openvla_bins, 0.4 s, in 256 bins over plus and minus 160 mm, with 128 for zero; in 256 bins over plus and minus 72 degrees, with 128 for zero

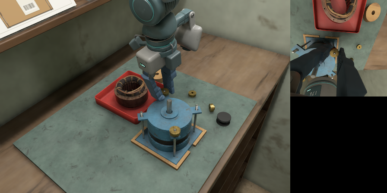R 59 -20 655, 16 67 73, 73 -57 36, 24. Camera 545, -6 -74 -66

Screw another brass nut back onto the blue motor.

131 131 125 131 166 163 0
